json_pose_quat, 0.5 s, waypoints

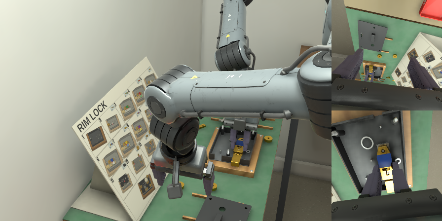R 263 -9 53, 0 -1 -100, -100 0 0, 26. L 321 378 207, 1 -38 -93, 100 1 1, 94. Base. Camera 124 1078 826, 27 -81 -52, -95 -31 -2
{"right": {"position": [0.263, -0.009, 0.053], "rotation": [0.001, 0.707, -0.707, 0.004], "gripper": 0.026}, "left": {"position": [0.321, 0.378, 0.207], "rotation": [0.141, 0.693, 0.695, -0.132], "gripper": 0.094}, "base": [0.000, 0.000, 0.000]}

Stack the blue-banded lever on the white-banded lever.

{"right": {"position": [0.262, -0.009, 0.046], "gripper": 0.000}}
